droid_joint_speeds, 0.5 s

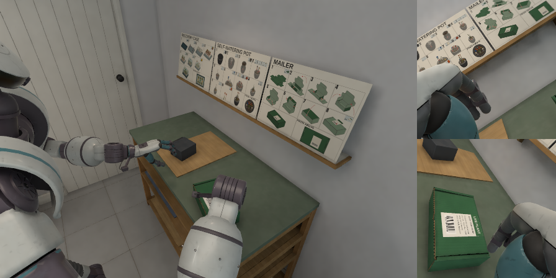R joints 34 46 -12 122 59 -81 -6, 590 -253 175, 0 0 -100, 75 66 0, 46, tips 22 13 153, 21 103 155, 9 54 92. L joints 12 50 -29 139 157 50 -115, 555 179 162, 63 -9 -77, -76 11 -64, 60, tips 21 -18 154, 30 -98 155, 6 -99 154. Torso joints 517. Base. Camera 220 -685 866, 47 69 -55, 83 -56 -1

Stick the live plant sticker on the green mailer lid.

done
